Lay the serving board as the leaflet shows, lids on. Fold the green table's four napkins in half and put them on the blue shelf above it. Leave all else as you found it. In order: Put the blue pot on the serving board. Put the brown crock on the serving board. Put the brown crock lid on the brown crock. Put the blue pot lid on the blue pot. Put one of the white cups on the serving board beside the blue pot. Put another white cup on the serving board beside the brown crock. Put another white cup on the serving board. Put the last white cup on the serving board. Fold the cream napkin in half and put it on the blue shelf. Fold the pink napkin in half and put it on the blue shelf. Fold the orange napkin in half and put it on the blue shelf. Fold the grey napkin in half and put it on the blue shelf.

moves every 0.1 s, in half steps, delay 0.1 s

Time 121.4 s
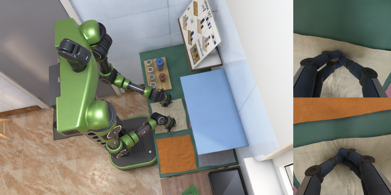C567 R486957377500600500400500493000t500495646i512502647m488504648e408870322 L481957422501600500598499521000t500501644i512490645m488496647e388870446

Rt500484500i500518500m500513499 Lt500516501i500487502m500488500
Rt500472501i500532501m500527501 L496494501t500532503i500476503m500475501
Rt500469500i500527500m500532500 Lt500537503m500468501
Ri500523499 Lt500528501i500479501m500474500
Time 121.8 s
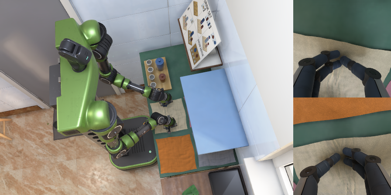C567 R486956377500600500400500493015t500483646i512515648m488514647e408870322 L481956422500600500598500521008t500511644i512483645m488488646e388870446

Rt500489499m500513499 Lt500515500i500488500
Ri500507499
hold
hold
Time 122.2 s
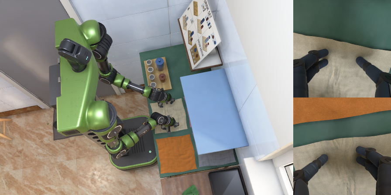C567 R486956377500600500400500493058t500462645i512537647m488537646e408869322 L481955422500600500598500521058t500538646i512463646m488463646e388870446

Rt500498500i500503500m500503500 Lt500502500i500497500m500498500
Rt500489500i500511500m500511500 Lt500511500i500489500m500489500
Rt500481500i500519500m500519500 Lt500519500i500481500m500481500
Rt500475500i500525500m500525500 Lt500524500i500475500m500475500
Ri500521500m500521500 Lt500521500i500479500m500479500
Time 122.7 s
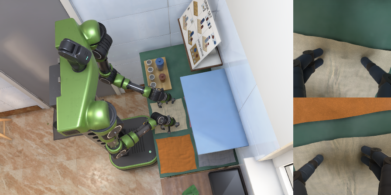C567 R486956377500600500400500493085t500448646i512551647m488551647e408869322 L481955422500600500598500521086t500552646i512449647m488449647e388870446

Rt500487500 Lt500513499
hold
hold
hold
hold
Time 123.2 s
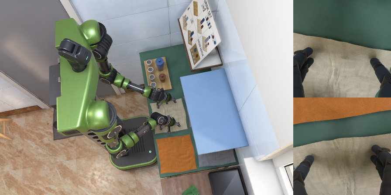C567 R486956377500600500400500493120t500431646i512568647m488568647e408869322 L481955422500600500598500521120t500569645i512432647m488432647e388870446

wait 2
R500500500 L498500500
R500504500500502500500 L498504500
R500506500 L498508500
R498508500 L498510500
R498510500 L498510500
R498510500 L498510500
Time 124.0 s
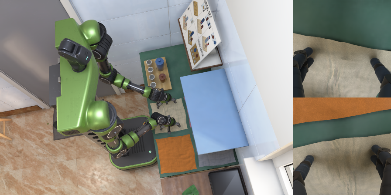C567 R486957377500600500400500494120t500431646i512568647m488568647e408870322 L481957422500600500598500521120t500569645i512432647m488432647e388870446

R498510500 L498510500
R498510500 L498510500
R498510500 L500510500
L498510500
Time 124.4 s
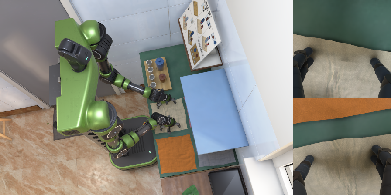C567 R486958377500600500400500494120t500431646i512568647m488568647e409870323 L481958422500600500598500521120t500569645i512432647m488432647e388870446

hold
R498506500 L498508500
hold
L498506500
Lt500501501
hold
Rt500500499
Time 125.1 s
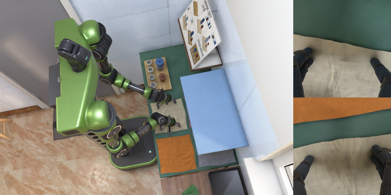C567 R486958377500600500400500494120t500431646i512568647m488568647e409870323 L481958422499600500598500521120t500569645i512432647m488432647e389870446

hold
Rm500500499
Rt500501500 Lt500501499
hold
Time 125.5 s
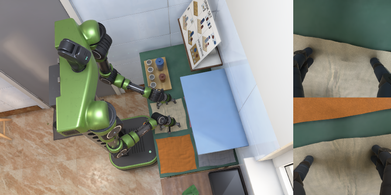C567 R486958377499600500400499494120t500431645i512568647m488568646e409870323 L481958422500600501598500521120t500569646i512432647m488432647e389870446

R497504497
Rt500501501i500499500m500500501
hold
Rt500503501i500497500m500498501 Lt500498500i500501500m500502500
R498506500t500502500i500498500m500499500 Lt500491502i500507502m500507502
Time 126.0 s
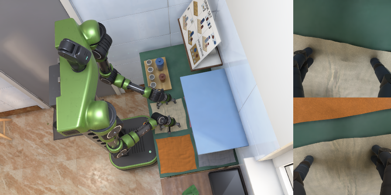C567 R486958377499600500400499494120t500430645i512568646m488568647e409870323 L481958422500600500598500521120t500569646i512432647m488432647e389870446

Rt500506502i500495502m500496501 Lt500483503i500513503m500513503
Rt500511503i500491503m500492502 L498504500t500482503i500514503m500515503
Rt500518503i500486503m500487503 L498506502t500477503i500519503m500519503
Rt500525503i500480503m500481503 L498508502t500480502i500518502m500518502
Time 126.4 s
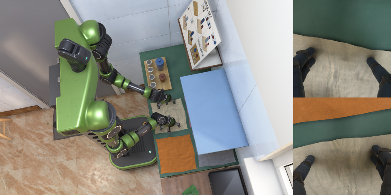C567 R486958377500600500400500494115t500434646i512567647m488566647e409870323 L481958422500600500598500521105t500559647i512437648m488437648e389870446

R498508498t500529502i500476503m500477503 Lt500481500i500517501m500517501
Rt500525500i500478502m500478502 L498510502t500487499i500512500m500512500
R499510496i500481500m500481500 L498508502t500492499
R499510496t500510498i500486499m500486499 Lt500496499i500508499m500508499
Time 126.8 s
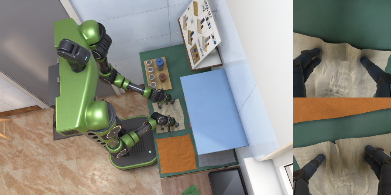C567 R486957377500600501400500494080t500456648i512554649m488553649e409870323 L481957422500600500598500521082t500546647i512447648m488447648e389870446

R499508496t500504498i500489499m500490499 Lt500498499i500506499m500506499
Rt500495499i500498499m500499499 Lt500503499i500501499m500501499
Rt500485499i500507499m500507499 Lt500510499i500494499m500494499
Rt500481499i500510499m500511499 Lt500513499i500492499m500492499
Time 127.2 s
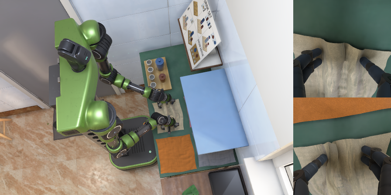C567 R486958377499600501400499494071t500459646i512548647m488547647e409870323 L481958422500600500598500521079t500546646i512450647m488450647e389870446

Rt500481499i500511499m500512499 Lt500513499i500491499m500491499
Rt500491499i500511499m500512499 Lt500507500i500491500m500491500
R495504497t500497500i500509499m500511499 Lt500503500i500492500m500491500
Rt500501500i500504500m500511499 Li500494500
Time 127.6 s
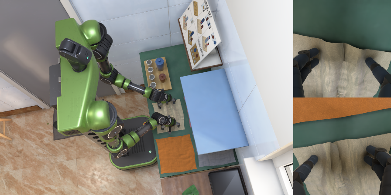C567 R487958377499600501400499494099t500440645i512558646m488554647e409870323 L481958422499600500598501521098t500558646i512443647m488443647e389870446

R495506497t500502501i500498501m500501500 Lt500498500i500501500m500501500
Rt500507501i500492501m500492500 L496506501t500490501i500508501m500509501
R496506499t500516501i500485501m500484501 Lt500480501i500516501m500517501
Rt500525500i500478501m500478500 L498508502t500475500i500521501m500521501
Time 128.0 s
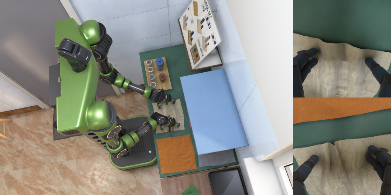C567 R486958377499600500400500494099t500442646i512559646m488556646e409870323 L481958422499600500598500521097t500556646i512442647m488442647e389870446

R498508498t500521500i500481501 L498508502t500481499i500517500m500518500
Rt500513499i500486500 Lt500489498
R500508498t500505499m500494500 L500508502i500509499
Rt500497500i500494500m500504500 Lt500504500i500502500m500503500
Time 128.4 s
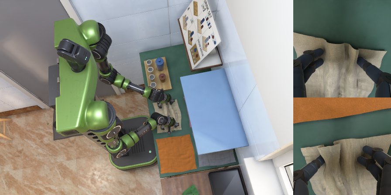C567 R486958377500600500400500494067t500460646i512550647m488538646e409870323 L480958422499600500598501521066t500537645i512454647m488454647e389870446

Rt500489500i500501500m500512500 Lt500514501i500495500m500495500
Rt500485500i500505500m500516500 Lt500518501i500490500m500492500
Rt500484500i500506500m500516500 L502506502t500519500i500490500m500491500
R498506498t500488499i500506500m500516500 Lt500516499i500490499m500491499
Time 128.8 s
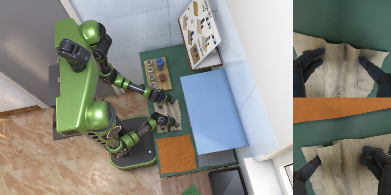C567 R486958377500600500400500494080t500450646i512551646m488544646e409870323 L481958422500600500598500521079t500547646i512452647m488452647e389870446

Rt500496499i500505500m500515499 Li500491499m500492499
Rt500501500i500504500m500516499 Lt500501500i500491499m500492499
Rt500504500i500501500m500513499 Lt500498500i500500501m500500501
R493506496i500500501m500510499 Lt500491501i500509501m500505501
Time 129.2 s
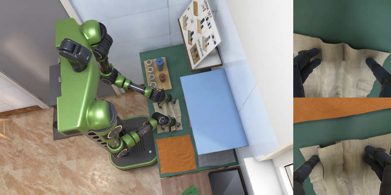C567 R487958377499600500400499494094t500444645i512554646m488556646e409870323 L481958422499600500598501521096t500559645i512443646m488448646e389870445

Rt500504501i500498501m500497501 L494506501t500484501i500516500m500512500
R495508497t500511501i500492501m500487502 Lt500478500i500520500m500516500
Rt500518500i500486500m500479501 L498508502t500479499i500519499m500517499
R497508497t500528497i500478499m500474499 Lm500514499
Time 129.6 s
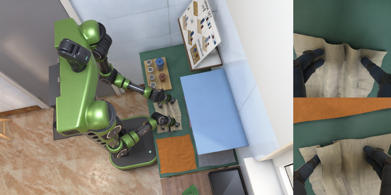C567 R486958377499600500400499494086t500449646i512551647m488554647e409870323 L481958422500600500598500521071t500545646i512456647m488457646e389870446

Rt500527496i500477498m500475498 Lt500492499m500509499
Rt500520496i500478498m500479498 L500508502500500500500t500501500i500501500m500501500
R502506498t500508498i500481498m500484498 L500506502t500509501i500493501m500491501
Rt500501501m500489500 Lt500513501i500490501m500488501
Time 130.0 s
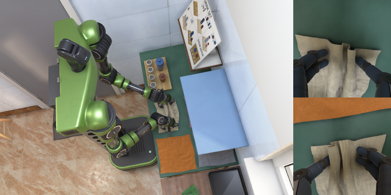C567 R485958377499600500400499494040t500477642i512535645m488533646e409870323 L480958422500600500598500521056t500537645i512462646m488464646e389870446

Rt500498502i500490500m500494500 Lt500514501i500488501m500486501
Rt500497502 Lt500512500i500488500m500487500
R502506498i500496501m500498501 Lt500508499i500488500m500488500
Rt500498501m500499501 Lt500502500i500489500m500489500
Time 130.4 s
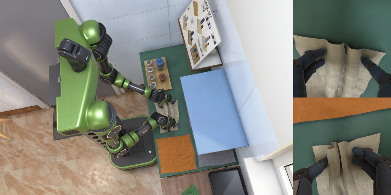C567 R486958377499600500400499494034t500476644i512529645m488527645e409870323 L481958422500600500598500521078t500551646i512456647m488456646e389870445

Rt500497501i500497501m500500501 Li500499500m500499500
R500506498t500491502i500503501m500506501 Lt500492500i500507500m500507500
Rt500482502i500512501m500515501 L495508503t500483499i500515499m500515499
Rt500479501i500516501m500519501 Lt500473497i500522498m500522498
